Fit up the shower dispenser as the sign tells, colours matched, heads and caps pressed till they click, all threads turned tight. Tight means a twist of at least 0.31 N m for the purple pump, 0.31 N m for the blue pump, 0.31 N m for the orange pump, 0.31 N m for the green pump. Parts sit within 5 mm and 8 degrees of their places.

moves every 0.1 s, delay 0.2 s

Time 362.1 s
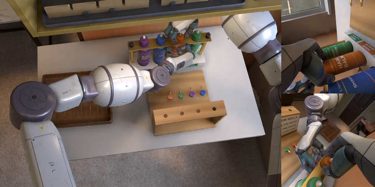C570 R544739401500600500407500464029t522532653i530582655m505581655e624698322 L543754401494537593400500493027t522475653i522409655m509445578e429678308

R500501499500539500500t501518495i500485496m501494497
R501501498500548500500t503530490i500479493m501491496
R501501498500547501500t505535487i499476491m500488495
R499501499501545501500e535496481
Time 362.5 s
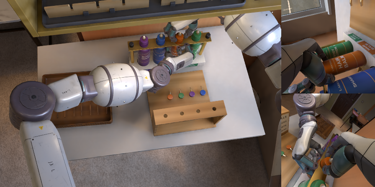C570 R544739401501600500400501498024t521534653i530580655m506579654e636699316 L543754401494537593400500493027t522475653i522409655m509445578e429678307

R498501499501543501500t506535487i499476491m501486495
R498501499501541501500i499476491e519500489
R499501499501540501500m501487495
R499501499501540500500
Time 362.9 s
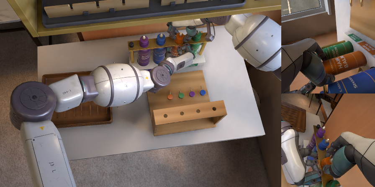C570 R544739401501600499413501550023t520536653i531579654m505579654e646698311 L543754401494537593400500493027t522475653i522409655m509445578e429678307

R499501500501542500500
R498502500501544500500
R498502500500546500500
R498502500500549499500e470502517
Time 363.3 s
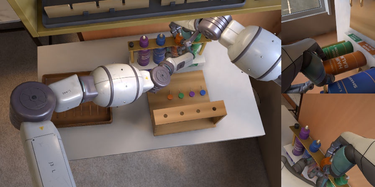C570 R543739401500600500453500588023t520535653i530579654m506579654e647699310 L543754401494537593400500493027t522475653i522409655m509445578e428678307

R498502501500551499500
R497502501500553499500
R497502500500547499500e454505520
R498501499500529498500
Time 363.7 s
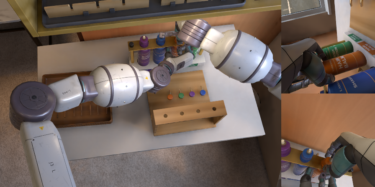C570 R543740401499600500527501596023t520536653i530579654m506579654e633701317 L543754401494537593400500493027t522475653i522409655m509445578e428678307

R499501499t507534487
L501500500499500500500
hold
hold
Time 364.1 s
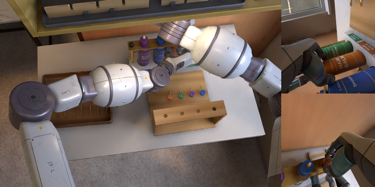C570 R542740401499600500558500581023t521536653i530579654m506579654e626701320 L543753401494537593400500493027t523475653i522410655m509445578e428678307

Rt505531489i499478492m501488495
R499500500t502515496i500490497m500495498
Rt500499500i500501500m499500500
Rm500501500
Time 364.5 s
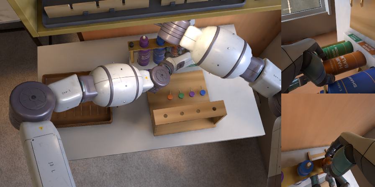C570 R543740401500600500558500581023t522536653i530579654m506579654e625701320 L543753401494538592400500493027t523475653i522410655m509445578e428678307

hold
R499500500500497500500t501500500i500500499m501500500
R500500499500480500500t500499500i500501500m500501500
R501500499500461500500t500495500i500505500m500506500e538495484
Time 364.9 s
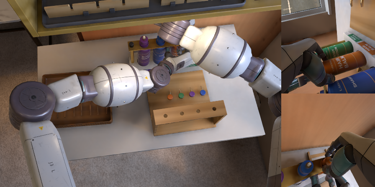C570 R543739401500600500558500582027t521534653i530582655m505581655e625701320 L543753401494538592400500493027t523475653i522410655m509445578e428678307

R502500498500450500500t500491500i499509500m500511499 L502500500
R503499498500448501500t500493501
R502500499500450501500t500497500i500503500m500504500e536496481
R502500500500452501500e529489485
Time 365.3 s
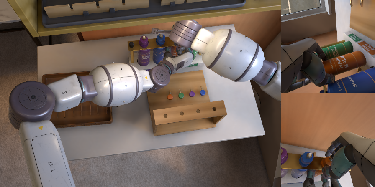C570 R542740401501600500518500598038t521529653i530587655m505587654e636700316 L543753401494538592400500493027t523475653i522410655m509445578e428678307

R501500500500455501500
R502499501499458502500e512493494 Lt501463489
R502501501499460502500
R502499502499460501500
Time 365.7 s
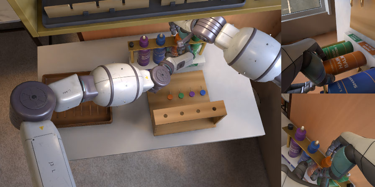C570 R543739400502600501446500584044t522526653i530590655m505591654e648696310 L543753401494538592400500493027t523475653i522410655m509445578e429678307

R501499501500459501500
R501500501499459501500
R501501501499458501500
R500500501499456500500
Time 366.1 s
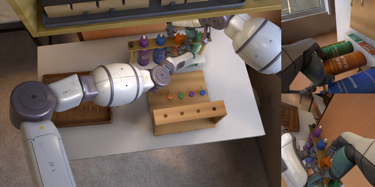C570 R544739401501600501410500543044t522526653i530590655m505591654e644698312 L543754401494538592400500493027t522475653i522410655m509445578e429678308

R500500501499452500500e455495523
R499500501499454500500
R499498501499470500500
R499501499499488499500
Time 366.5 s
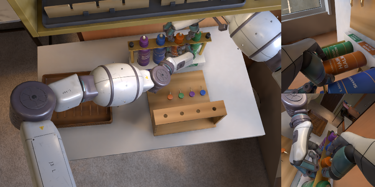C570 R544740401499600501402500482044t522526653i530590655m505591654e629697320 L543753401494538592400500493027t522475653i522410655m509445578e429678307

hold
hold
hold
hold
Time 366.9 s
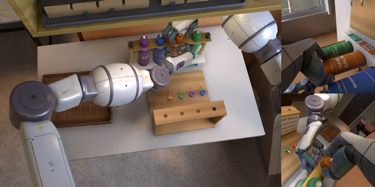C570 R544739401499600500407500464044t522526653i530590655m505591654e625697322 L543754401494538592400500493027t522475653i522410655m509445578e429678307

hold
R501500501t500504500i500496500m500496500
Rt500505500i500495500m500495500
Ri500495500m500495500 L500500500
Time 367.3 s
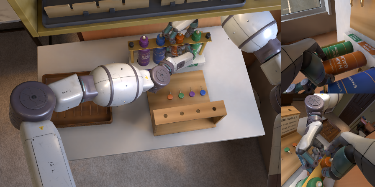C570 R544739401500600500407500464044t522526653i530590655m505591654e625697322 L543754401494538592400500493027t522475653i522410655m509445578e429678307

Rt500504500i500495500m500495500
Ri500495500m500495500
Rt500503500i500495500m500495500
Rt500503500i499500500m500495500
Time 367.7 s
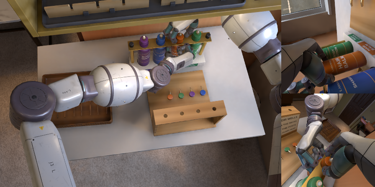C570 R544739402500600500407500464031t522532653i530583655m505584654e625697322 L543754401494538592400500493027t522475653i522410655m509445578e429678307

R501500500500503500500t500503500i500501500m500495500
R501500500500520500500t500505499i500495499m500498499
R501501499500538500500t501518495i500485496m501495497e542505481
R501501498500547500500t503529490i499478493m501490496
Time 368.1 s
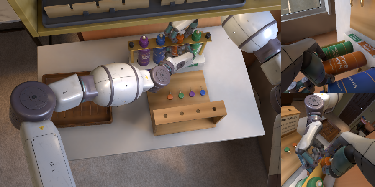C570 R544739402500600500406500466028t522533653i530583655m505580655e625697322 L543754401494538592400500493027t521475653i522410655m509445578e429678307

R501500497501546501500t504534487i499476491m501488495
R499500498501544501500t504533488
R498500499501542501500t504533488i499475491m501487495 Lt504463489
R498500499501541501500
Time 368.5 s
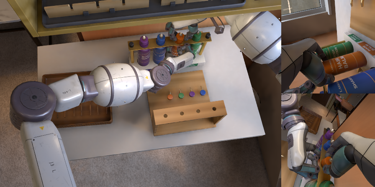C570 R544740401501600499402501521023t521536652i530580654m506580654e641698314 L544754401494538592400500493027t521475653i522409655m509445578e429678307

R498500499501540501500
R499500499501540501500
R499501500501541500500
R498501500501543500500
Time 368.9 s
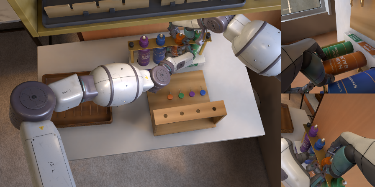C570 R544740401500600499430501571023t521536653i529580654m506579654e648696310 L543754401494538592400500493027t521475653i522409655m509445578e429678308

R498501500501546500500
R498501501501549500500
R498501501501551499500e462503520
R498501501500553499500t505534487i500476491
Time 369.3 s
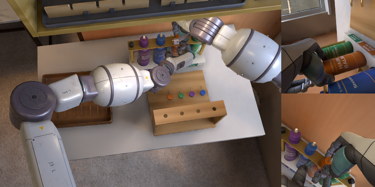C570 R543740401499600499481501598023t521536653i529580654m506579654e645698311 L543754401494538592400500493027t521475653i522409655m509445578e429678308

R498500501500548498500
R498501500500531498500
hold
hold
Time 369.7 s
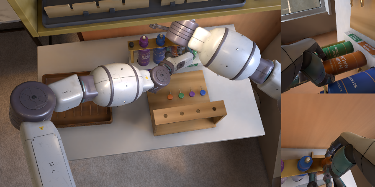C570 R543740401499600500554501584023t521536652i531579654m506580654e626700320 L543754401494538592400500493027t522475653i522410655m509445578e429678307

hold
Rt505532489i498477492
Rt502516496i499489497m500494498
R499499500t500500499i501500500m500499500e501496501
